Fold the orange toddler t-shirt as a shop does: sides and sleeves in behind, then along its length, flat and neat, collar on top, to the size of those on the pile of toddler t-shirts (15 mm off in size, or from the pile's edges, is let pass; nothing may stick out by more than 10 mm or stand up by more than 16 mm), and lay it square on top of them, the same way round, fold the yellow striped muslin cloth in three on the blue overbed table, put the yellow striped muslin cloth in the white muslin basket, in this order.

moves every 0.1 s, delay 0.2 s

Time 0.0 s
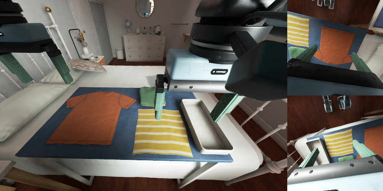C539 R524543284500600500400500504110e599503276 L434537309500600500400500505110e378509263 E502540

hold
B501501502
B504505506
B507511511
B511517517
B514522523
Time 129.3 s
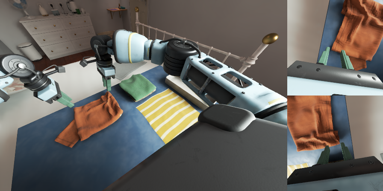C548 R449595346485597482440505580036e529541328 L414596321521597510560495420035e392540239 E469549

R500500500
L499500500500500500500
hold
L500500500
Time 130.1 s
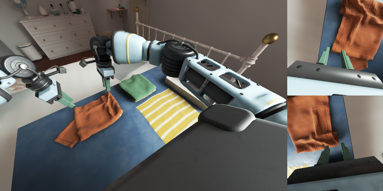C548 R449596346485597482440506580036e528541328 L414597321521597509559495420035e392541239 E469549

R499510500500500501500 L500510499
R499510500 L500511499
R499510500 L500511500
R499510500 L500510500
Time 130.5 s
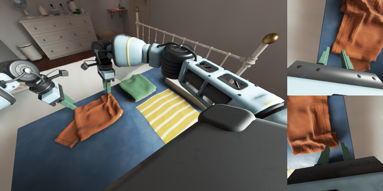C548 R448600346485597482440505580036e529544328 L414601321521597509559495420035e392543239 E469549

R499510500 L500510500500500501500
R499509500 L500509500
R500507500 L500507500
R500505500 L500506500
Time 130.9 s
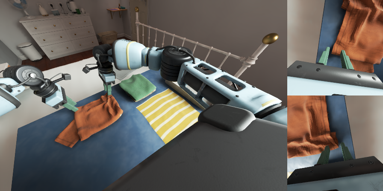C548 R448604346485597482440505580036e528546327 L414605321521597509559495419035e392545239 E469549

R500503500
hold
hold
hold
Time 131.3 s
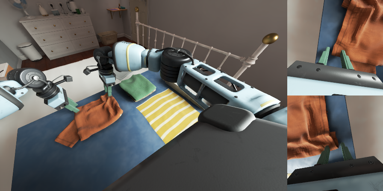C548 R448606346485597482440505580036e528547327 L414607321521597509559495419035e392546239 E469549

L500501500
L500502500
L500503500
hold
L501502500
L501502500
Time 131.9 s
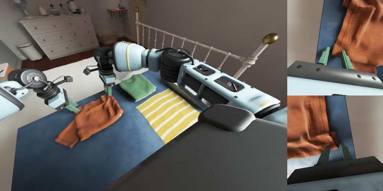C548 R448606346485597482440505580036e528547327 L414607321521597509559495419035e392546239 E469549

hold
L500501500
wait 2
R500500500500501500497 L500500500500500500497
R501500499 L501500499
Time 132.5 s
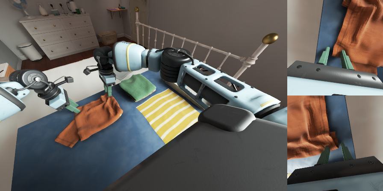C548 R448606346485597482440505580036e528547327 L414608321521597509559495419035e392546239 E469549

R501500498500500500497 L501500498
R501500498 L501500498500500500497
R501500499500500500497
R501500499 L501500499500500500497
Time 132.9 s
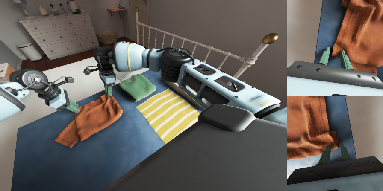C548 R448606346484597482441505580031e529547328 L415608320521597509559495420029e392546239 E469549

R501500499500500500497 L501500499
R501500498 L501500498500500500497
R501500498500500500497 L501500498
R501501499 L501500499500500500497
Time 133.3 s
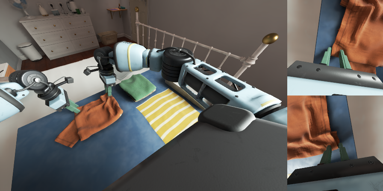C548 R449606345484597482441505580025e529546328 L415608320521597509559495420023e391546238 E469549

R501501499500500500497 L501501499
R501500499 L501501499500500500497
R501500498500500500497 L501500498
R501500498 L501500498500500500497
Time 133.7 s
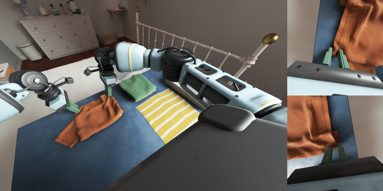C548 R449606345485597482441505580019e530546328 L416608319521597509559495419018e391546238 E469549

R501500498500500500497 L501501499
R501500499 L501501499500500500497
R501500500500500500497
L500500500500500500497
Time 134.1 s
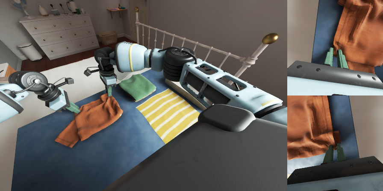C548 R450606344484597483441505580013e531546329 L416608318521597509559495419012e391546237 E469549

R500500500500500500497 L500500500
L500501500500500500497
R500500500500500500497
hold
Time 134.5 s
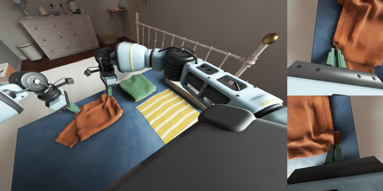C548 R450606344484597483441505580005e531546329 L416608318521597509559495419003e391546237 E469549

hold
hold
R500496499 L500496499500500500497
R501491499500500500504 L500491499
R502487498 L500486499
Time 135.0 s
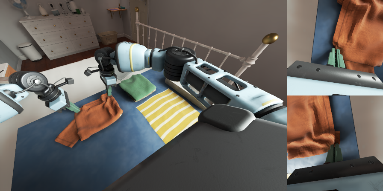C548 R450605344485597483441505580003e531546329 L416608318521597509559495419003e391546237 E469549

R503485498 L501483498500500500504
R504483497 L502481496
R504482495e507487502 L503481496
R505481493 L504479495
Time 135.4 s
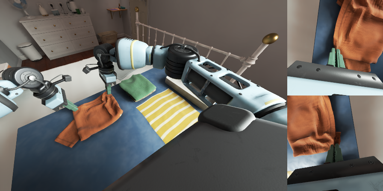C548 R451600343484597483441505580003e534543330 L416602317521597509559495420003e390543236 E469549

R506479492500499500500 L505478493
R508480490501499500500 L507478490
R508478489 L508477489501500501500
R509479488501500501500 L509478488
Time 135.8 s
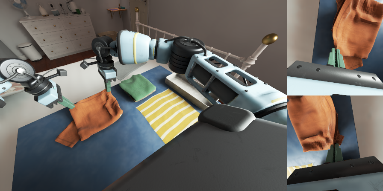C548 R453592340484597483440505580003e538538331 L418593315521597510559495420003e388538234 E469549

R509479488 L509478488501500501500
R510481487501500501500 L510480487501500501500
R510482486501500501500 L510481486501500501500
R510484486501500501500 L510483485501500501500
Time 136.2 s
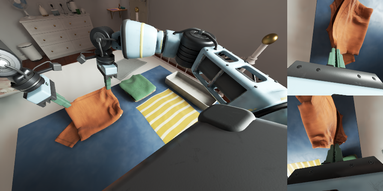C548 R457582335483597485440502580003e544533332 L422583309519598511559498420003e386533230 E469549

R510486487502500501500 L510485486502500501500
R509489487502500501500 L510488487502500501500e496490490
R509491488502500501500 L510490487502500501500
R509492489502500501500 L509492488502500501500
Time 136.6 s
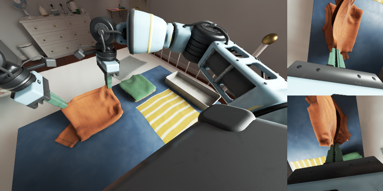C548 R462576329481597487440499580003e549530333 L427576303517597514559501420003e384529226 E469549

R508494490501500501500 L508494489501500501500
R506495491501500501500 L507495491501500501500
R505497493501500501500 L506497493501500501500
R503498496 L503498496
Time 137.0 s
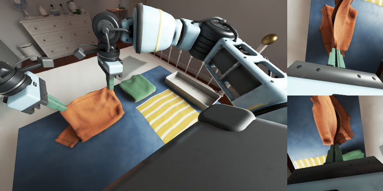C548 R465573324480597489440496580003e553528334 L430573298516597516560504420003e383528223 E469549

hold
hold
hold
hold
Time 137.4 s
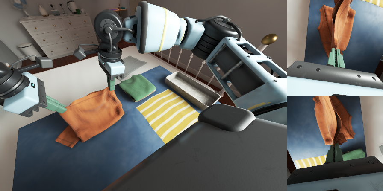C548 R467573323479597490440495580003e554528334 L432572297515597517560505420003e382527222 E469549

hold
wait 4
B496499500
B485499500
B469498500
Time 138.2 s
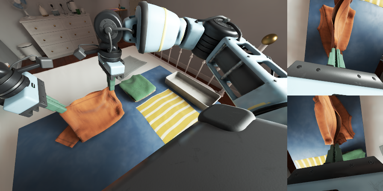C548 R466573323479597490440495580003e555528333 L432573297515597517559505420003e383527222 E469549

R502498496 L502498496 B455496500
L502497496501500501500 B447495500
B446496499
L500501501 B452497499
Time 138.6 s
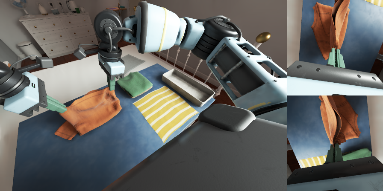C548 R467573322479597490440495580003e556528331 L432573297515597517559505420003e384527220 E469549

B463497500
B478498500
hold
hold
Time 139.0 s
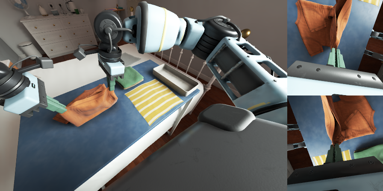C548 R466572323479597491440495580003e554528334 L431573297515597518559506420003e382527222 E469549

hold
hold
hold
hold
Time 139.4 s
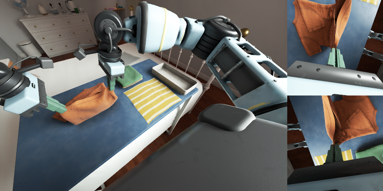C548 R467573322479597490440496580003e555528333 L432573297515597517559505420003e383527222 E469549

hold
hold
hold
R502502497501500501500 L502502497501500501500
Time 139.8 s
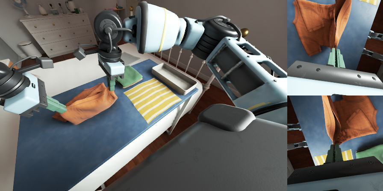C548 R466573322479597490440495580003e554528333 L432573297515597517559505420003e382527222 E469549

R504505494502500501500 L503504494502500501500
R506507493502500501500 L504506491502500501500
R506508492502500502500 L505508490502500502500
R507509491503500503500 L506510489503500502500
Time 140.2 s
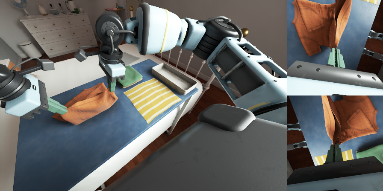C548 R468574321478597492440493580003e556529334 L433574295514597519559507420003e381528220 E469549

R508511489504500502500 L507511488503500502500
R508513488504500502500 L507512488504500502500
R509514488503500502500 L508514488504500503500
R510516488503500503500 L509516487503500503500
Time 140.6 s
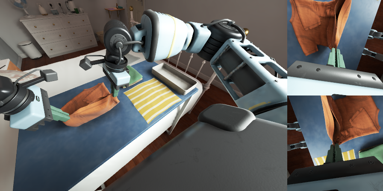C548 R471578316475597497441487579003e560530334 L435578290511597523559513420003e380530217 E469549

R510517487504500503500 L510517487503500503500
R509518487504500503500 L509518487503500502500
R509519488503500502500 L509519488504500502500
R508519489503500502500e505505500 L508520489504500503500e499505500
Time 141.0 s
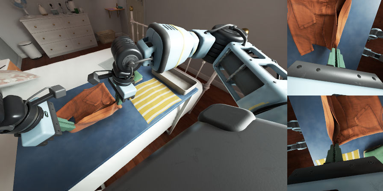C548 R475585311471596502441480579003e564534335 L440585284507596528558519421003e379532216 E469549

R507520490504500503500 L507520490504500503500
R507519491504500503500 L507519491504500503500
R506519491503501502500 L506519491503500503500
R505518492503501502500 L506518492503500503500
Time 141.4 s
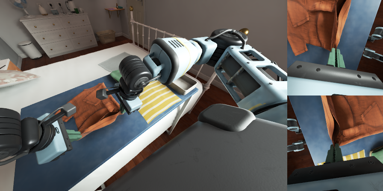C548 R479594306467594507442474577003e567537335 L443594280503594534557526422003e378536216 E469549

R505517493503500502500 L505517493503499502500
R505515494503500502500 L504515494502499502500
R504513494502500502500 L504513495502500502500
R504511495502500501500 L503511496
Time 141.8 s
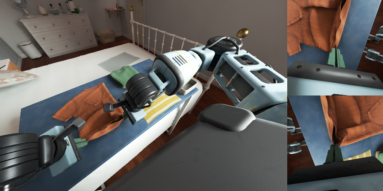C548 R481602303464593511443469576003e567542335 L446601276500593538557531424003e379541218 E469549

R503509497501500501500 L503509496501500501500
R501505498 L502506497
hold
hold
